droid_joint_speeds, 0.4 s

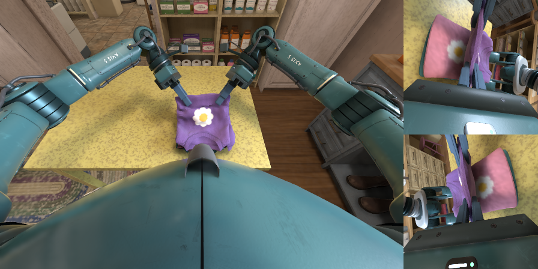R joints 67 26 -62 71 -70 94 142, 478 -57 926, -41 58 -71, 87 1 -49, 8. L joints 71 26 -69 71 -66 90 142, 476 48 924, -41 -57 -71, -87 1 50, 8. Torso joints 366. Base. Head 0 56. Camera 100 0 1281, 56 0 -83, 0 -100 0

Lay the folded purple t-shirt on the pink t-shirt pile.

[0.01, -0.06, -0.03, -0.14, 0.00, 0.04, -0.05, 0.96, 0.00, -0.06, -0.01, -0.15, 0.01, 0.04, -0.08, 0.96, 0.000, 0.000, 0.000, 0.000, 0.00, 0.00]
